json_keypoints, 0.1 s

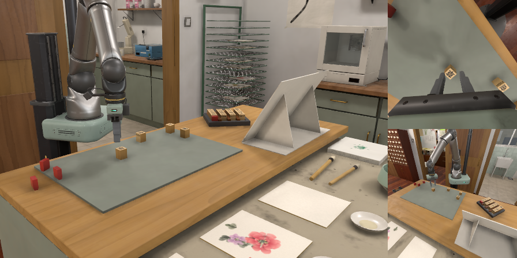R 344 -316 85, 0 0 -100, -35 94 0, 35. Base. Camera 835 -1341 468, -21 93 -30, 98 22 1
{"arm": {"points": [343.6, -315.9, 204.6, 353.2, -341.4, 84.6, 334.1, -289.9, 84.7]}, "base": [0.0, 0.0, 0.000]}

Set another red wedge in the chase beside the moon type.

{"arm": {"points": [314.8, -369.4, 204.6, 328.8, -392.7, 84.6, 300.7, -345.6, 84.7]}, "base": [0.1, 0.0, 0.000]}
